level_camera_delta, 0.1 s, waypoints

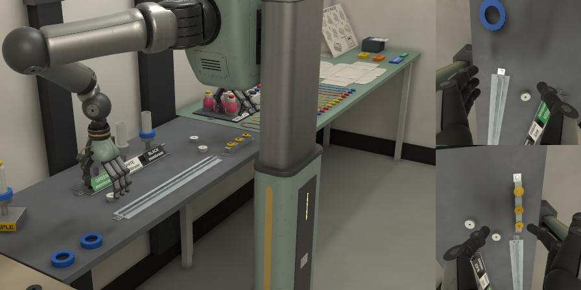R 40 667 1988, 1 100 -1, 84 -2 -55, 66, tips 0 -43 145, 23 103 129, 0 41 146, -23 102 129. L -324 696 1422, 0 100 0, -87 0 49, 104, tips 0 62 145, 23 -60 147, 0 -60 147, -23 -59 147. Base. Camera 806, 0 38 93, 100 1 0

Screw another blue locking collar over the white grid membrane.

R500501500499500500501t500501500i500501500m500500500r500500500 L493516450500478500501t500500500i500500500m500500500r500500500 B499500500
